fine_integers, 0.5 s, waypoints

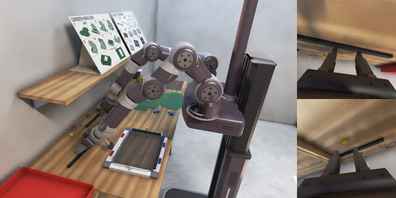R 618 -21 55, 47 -19 -86, 38 92 1, 37. L 603 269 23, 69 -3 -72, 4 100 0, 50. Base. Camera 114 945 681, 21 -87 -44, -97 -25 4
61819,-2078,5530,5159,25699,-1289,3700,60311,26920,2311,452,23794,-236,5000,0,0,0

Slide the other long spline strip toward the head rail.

61841,-2073,5531,5153,25697,-1286,3700,53883,27099,2261,447,23822,-258,5000,2,-6,-1
